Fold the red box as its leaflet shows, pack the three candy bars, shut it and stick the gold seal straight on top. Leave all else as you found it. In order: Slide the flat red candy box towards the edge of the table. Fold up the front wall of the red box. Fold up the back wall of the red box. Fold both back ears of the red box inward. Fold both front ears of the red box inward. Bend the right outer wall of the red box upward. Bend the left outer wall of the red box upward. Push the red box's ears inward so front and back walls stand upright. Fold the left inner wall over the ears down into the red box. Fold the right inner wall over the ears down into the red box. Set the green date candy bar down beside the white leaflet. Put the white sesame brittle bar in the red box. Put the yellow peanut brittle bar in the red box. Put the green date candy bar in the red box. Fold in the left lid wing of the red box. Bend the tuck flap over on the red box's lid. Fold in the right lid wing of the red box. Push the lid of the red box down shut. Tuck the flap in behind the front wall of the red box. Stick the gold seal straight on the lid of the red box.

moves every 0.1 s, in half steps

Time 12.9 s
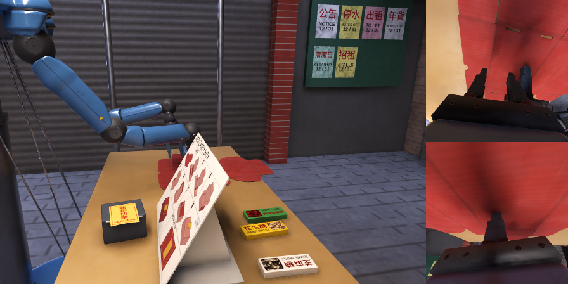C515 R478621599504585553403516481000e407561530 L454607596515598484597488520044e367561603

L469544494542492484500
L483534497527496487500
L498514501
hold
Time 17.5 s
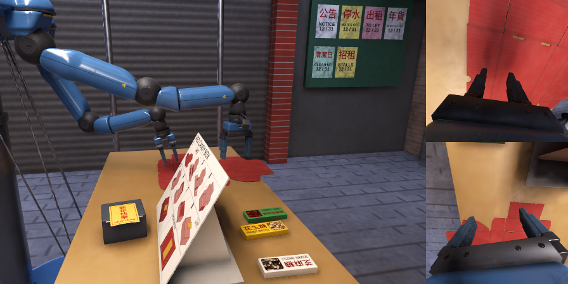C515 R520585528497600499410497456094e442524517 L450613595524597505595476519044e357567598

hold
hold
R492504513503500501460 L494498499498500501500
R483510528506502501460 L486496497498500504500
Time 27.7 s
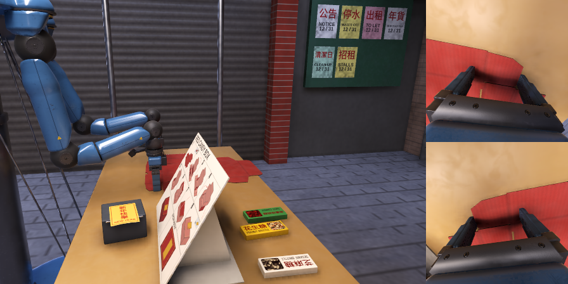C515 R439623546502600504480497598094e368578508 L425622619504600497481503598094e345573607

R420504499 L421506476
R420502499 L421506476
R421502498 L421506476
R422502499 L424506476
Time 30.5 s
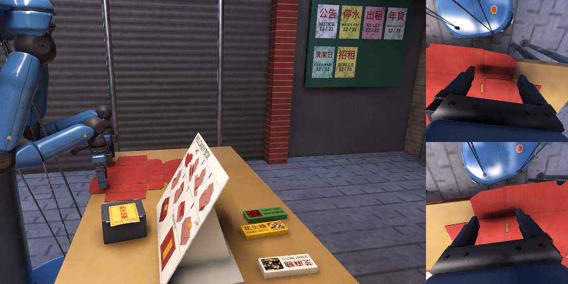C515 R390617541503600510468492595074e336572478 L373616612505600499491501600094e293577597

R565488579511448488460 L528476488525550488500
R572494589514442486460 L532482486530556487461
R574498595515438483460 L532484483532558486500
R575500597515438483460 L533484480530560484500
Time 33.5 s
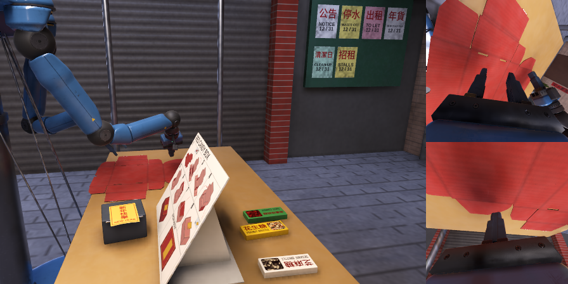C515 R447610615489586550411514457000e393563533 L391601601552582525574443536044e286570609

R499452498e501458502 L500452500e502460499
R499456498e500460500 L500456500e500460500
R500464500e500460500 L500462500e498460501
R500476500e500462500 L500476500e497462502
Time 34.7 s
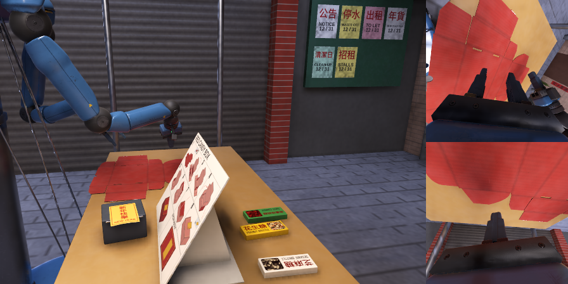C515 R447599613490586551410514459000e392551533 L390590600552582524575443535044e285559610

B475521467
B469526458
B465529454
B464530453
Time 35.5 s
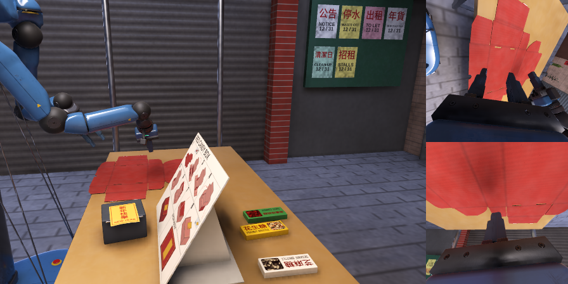C515 R427598592503586551403514481000e355551526 L369590592556582511580443516044e270559626

hold
hold
hold
hold
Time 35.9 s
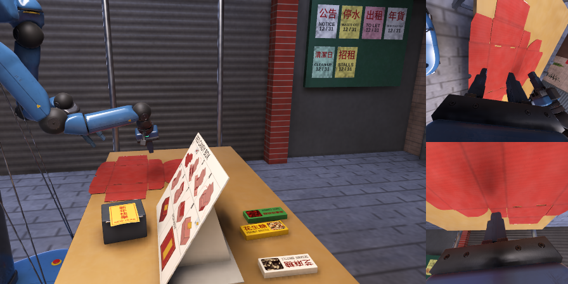C515 R428599591502586551403514481000e354551526 L370590591556582511581443516044e270559627

hold
hold
hold
hold
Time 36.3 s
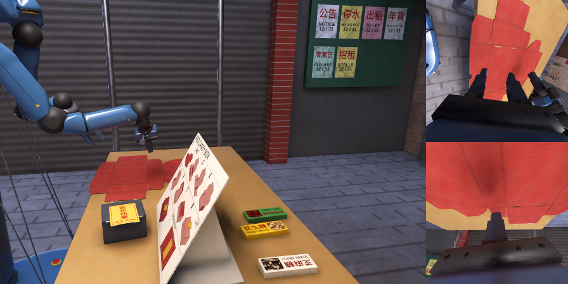C515 R427598592503586551403514481000e354551526 L369590592556582511580443516044e270559627

hold
hold
R500512500 L498514494
R500530500 L495530489
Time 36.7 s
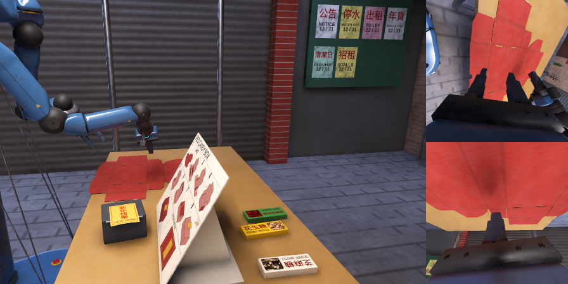C515 R428601591503586551403514481000e354551526 L369592591556582511580443516044e270559627

R502552499 L494554480
R504568499 L493576471
R504576499 L495592467
R504572499 L495596467
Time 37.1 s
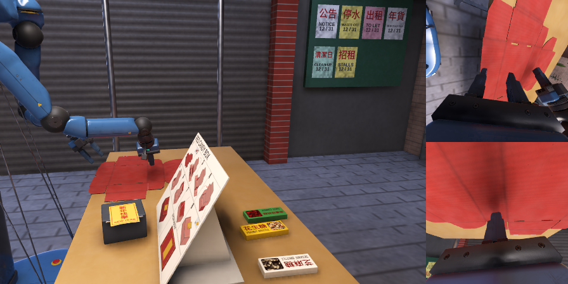C515 R428616591502586551403514481000e356550527 L368610584556582511580443516044e273559629

R502556499 L498584475
R500536500 L500566483
R500522500 L503542491
R497526499 L509522499
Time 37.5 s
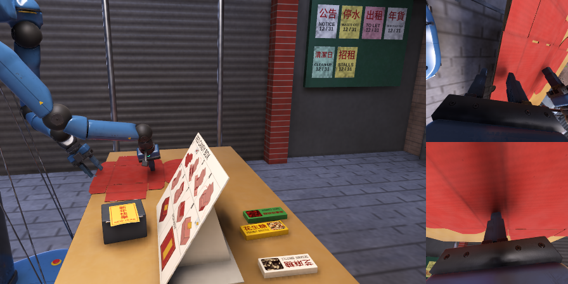C515 R429621591503585552403515481000e358549528 L368622581557582511580442516044e276560627

L519510504
R497526499 L529504507
L526498507
L517492503
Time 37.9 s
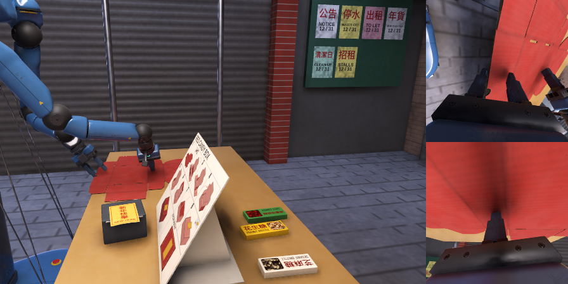C515 R429621591503585552403515481000e358549528 L372623582556582511580443516044e278561625

L511474502
L509456503
L514436503499500503500
L522422504
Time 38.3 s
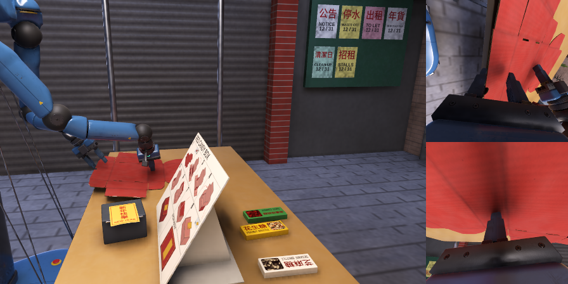C515 R429621591503585552403515481000e358549528 L373611582555583511581444516044e277561624

L532416505499502506500
L538416506498500508500
L544422509498500511500
L547430509498500511500
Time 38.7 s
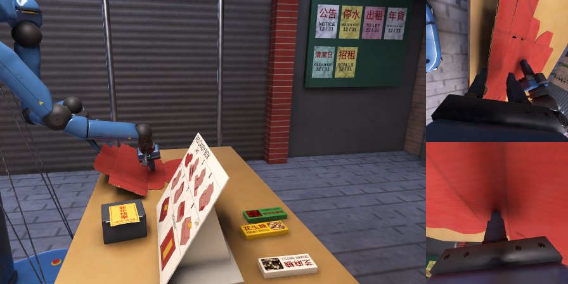C515 R429621592503585552403515481000e358549528 L380594584549586509585450517044e283562618

L547442509498500511500
L542456508499500510500
L529474507500500507500
L514492503
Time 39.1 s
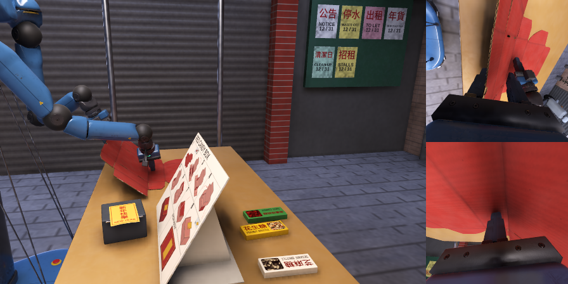C515 R429621592503585552403515481000e358549528 L386585585544589509588455517044e294563612

L489522498501500497500
L467550493501500490500
L456570491501500487500
L457580493503500486500
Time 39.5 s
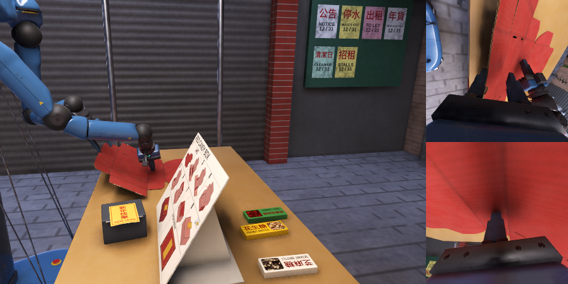C515 R429621592503585552403515482000e358549528 L378597583550586510584449517044e284562618

R497518499 L465582495503500486500
R494508499 L473580496502500489500
R492488498 L478572496501502494500
R486468497 L481562496
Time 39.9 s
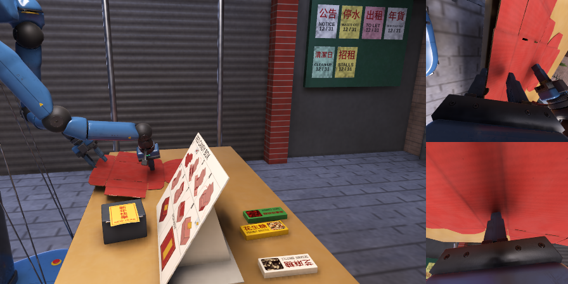C515 R428619591503586551403514481000e357550527 L372614582556582511581443515044e277561625

R468456495 L486552497500500500500
R444466489 L492544498
R431490486 L497532499
R432512488 L500520500
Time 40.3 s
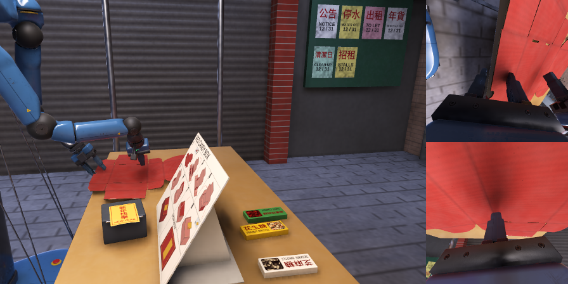C515 R416614589503586551403514481000e346556522 L371622582556582511580443515044e277560626

R450530490 L500510500
R472536495
R487534499
R494530499
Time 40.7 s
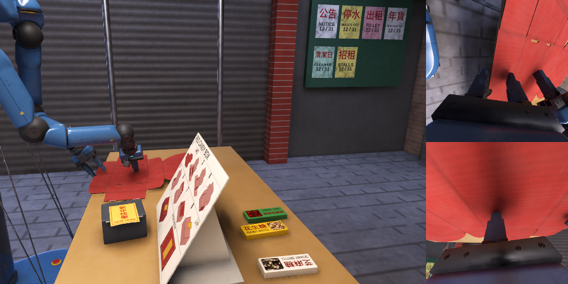C515 R410621588503586552403514481000e339558520 L371623582556582511581443515044e277560626

R499522498
R499526498
hold
hold
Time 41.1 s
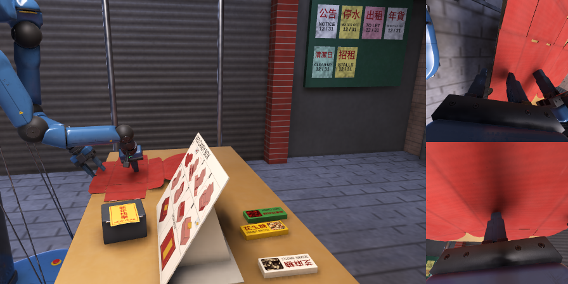C515 R410621588503585552403515481000e340558520 L370623582556582511580443515044e277560626

hold
hold
L506502501
L508502502
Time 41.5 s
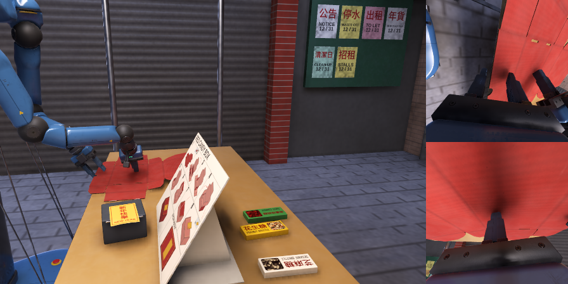C515 R410621588503585552403515481000e340558520 L371623582556582511580443515044e277560625

hold
hold
hold
L507502500
L513500498
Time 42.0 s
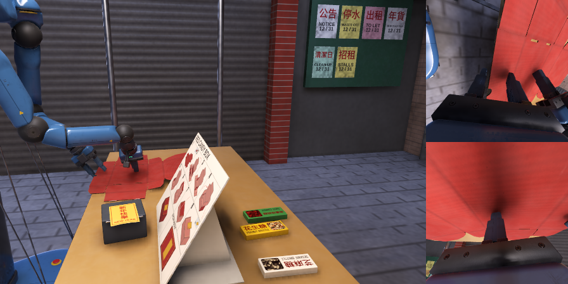C515 R410621588503585552403515481000e340558520 L371623582556582511580443515044e278561625

L514498500
L511494502
L508486502496500508500
L508478502493502514500
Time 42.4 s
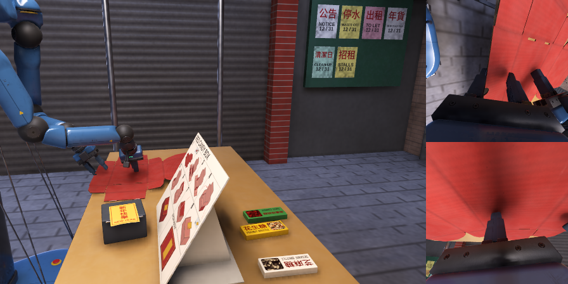C515 R410621588503585552403515481000e340558520 L373621582553584509583446516044e278561624

L514474503488504522500
L518470505485504527500
L524468503480506531500
L529470504477506530500
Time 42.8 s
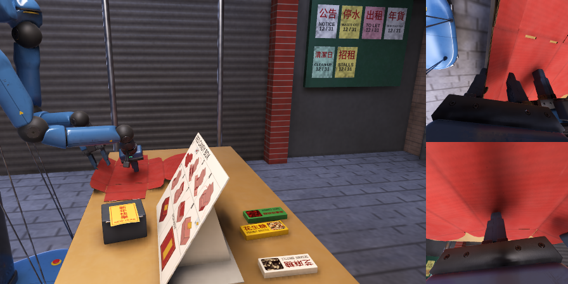C515 R411621588504585552403515482000e340558520 L375615582534594496593467518045e282562618

L535474505475506527500
L539478508477504523500
L543484510477504516500
L546490510476502511500
